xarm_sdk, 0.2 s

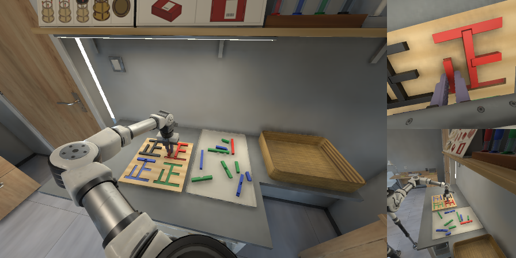R 766 169 36, -1 0 -100, -12 -99 0, 13. Base. Head 3 38. Camera 256 5 599, 79 4 -62, 5 -100 0
arm.set_servo_cartesian([766.3, 168.8, 35.8, 180.0, 0.4, -6.9])
arm.set_gripper_position(100)
base.move(0.0, 0.0, 0.0)
head.move(3.0, 38.0)

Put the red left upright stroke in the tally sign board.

arm.set_servo_cartesian([766.3, 168.7, 32.8, 180.0, 0.4, -6.9])
arm.set_gripper_position(1)
base.move(0.1, 0.0, 0.0)
